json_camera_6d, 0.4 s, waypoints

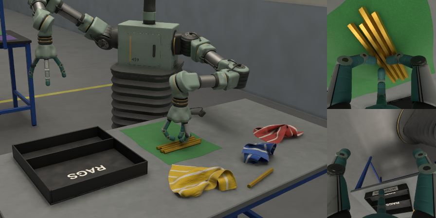R -508 -137 1684, -4 94 34, 97 11 -21, 142, tips 0 -82 147, 71 41 147, -71 41 147. L 58 124 1524, -4 94 34, 59 30 -75, 23, tips 0 20 133, 17 -10 133, -17 -10 132. Base. Camera 655, 4 -94 -34
{"right": {"position": [-0.508, -0.137, 1.684], "rotation": [0.235, -0.325, 0.916, 0.971, 0.114, -0.209], "gripper": 0.142, "thumb": [0.000, -0.082, 0.147], "index": [0.071, 0.041, 0.147], "middle": [-0.071, 0.041, 0.147]}, "left": {"position": [0.058, 0.124, 1.524], "rotation": [0.807, -0.175, 0.564, 0.590, 0.299, -0.750], "gripper": 0.023, "thumb": [0.000, 0.020, 0.133], "index": [0.017, -0.010, 0.133], "middle": [-0.017, -0.010, 0.132]}, "base": [0.000, 0.000, 0.000]}

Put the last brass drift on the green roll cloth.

{"right": {"position": [-0.507, -0.138, 1.684], "rotation": [0.235, -0.324, 0.916, 0.971, 0.114, -0.209], "gripper": 0.142, "thumb": [0.000, -0.082, 0.147], "index": [0.071, 0.041, 0.147], "middle": [-0.071, 0.041, 0.147]}, "left": {"position": [0.068, 0.079, 1.500], "rotation": [0.806, -0.165, 0.568, 0.590, 0.299, -0.750], "gripper": 0.027, "thumb": [0.000, 0.022, 0.133], "index": [0.019, -0.011, 0.133], "middle": [-0.018, -0.011, 0.132]}, "base": [0.000, 0.000, 0.001]}
